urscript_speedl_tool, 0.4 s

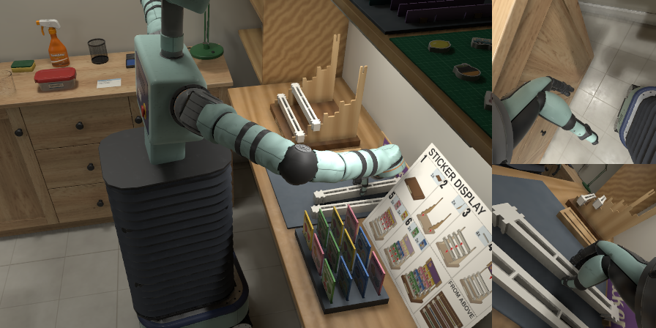R 331 943 1080, 0 100 0, -21 0 98, 18, tips 12 22 105, 18 52 106, 3 53 105. L -323 1092 1699, -7 82 -57, -9 -57 -81, 81, tips 13 10 103, 18 -89 104, 3 -90 105. Base. Camera 1844, 0 62 79, 100 1 0

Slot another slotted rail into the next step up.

speedl(in_tool([0.044, 0.143, -0.119, 0.00, 0.01, 0.54]), a=5) # right
rq_move(245) # right
set_thumb([0.000, 0.000, 0.000]) # right
set_index([0.000, 0.000, 0.000]) # right
set_middle([0.000, 0.000, 0.000]) # right
speedl(in_tool([0.000, 0.000, 0.000, 0.00, 0.00, 0.00]), a=5) # left
rq_move(0) # left
set_thumb([0.000, 0.000, 0.000]) # left
set_index([0.000, 0.000, 0.000]) # left
set_middle([0.000, 0.000, 0.000]) # left
set_base([0.000, 0.000, 0.000])
